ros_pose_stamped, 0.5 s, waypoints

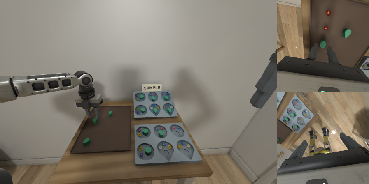R 344 -138 334, 0 0 -100, 0 -100 0, 110. L 391 437 54, 0 0 -100, 43 -90 1, 32. Base. Camera 121 40 430, 78 39 -49, 44 -90 0
right_pose: {position: {x: 0.3437, y: -0.1379, z: 0.3337}, orientation: {x: -1.000, y: 0.000, z: 0.000, w: 0.001}}
right_gripper: {position: 0.1100}
left_pose: {position: {x: 0.3907, y: 0.4367, z: 0.0544}, orientation: {x: 0.976, y: 0.220, z: 0.001, w: 0.003}}
left_gripper: {position: 0.0318}
base: {forward: 0.0000, left: 0.0000, turn_left: 0.000}

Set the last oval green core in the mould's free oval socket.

right_pose: {position: {x: 0.3439, y: -0.1380, z: 0.3337}, orientation: {x: -1.000, y: 0.000, z: 0.000, w: 0.000}}
left_pose: {position: {x: 0.3912, y: 0.4360, z: 0.0307}, orientation: {x: 0.975, y: 0.220, z: 0.001, w: 0.001}}
